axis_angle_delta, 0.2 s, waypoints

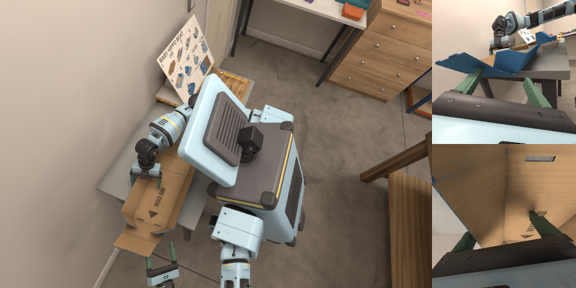R 497 170 882, -7 43 -90, -95 -30 -8, 104. L 316 380 890, 57 -82 10, -70 -54 -47, 88. Base. Camera 189 401 1881, 8 -49 -87, -93 -35 12

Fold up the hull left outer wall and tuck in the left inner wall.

right position: -0.4 -0.1 -1.3; rotation: -0.16 -0.95 0.25 1.7; gripper: 9.8
left position: -0.3 -1.9 1.3; rotation: -0.04 -0.30 0.95 3.3; gripper: 10.2
base: 0.0 0.0 0.0
